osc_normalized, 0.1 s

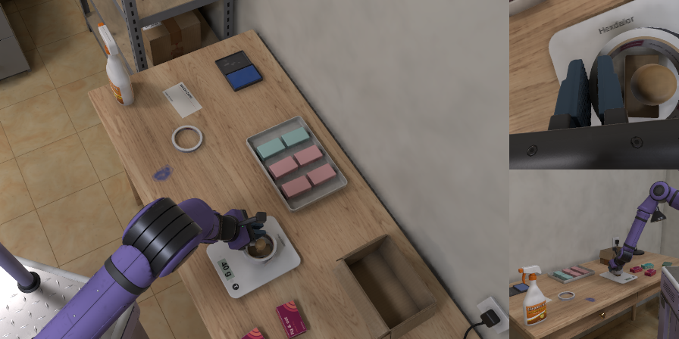R 572 557 71, 62 41 -67, 55 -84 -1, 11. Camera 651 -5 1415, -9 48 -87, 96 27 5

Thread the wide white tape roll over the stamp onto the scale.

[0.000, 0.001, -0.036, 0.000, 0.000, 0.000, 0.83]
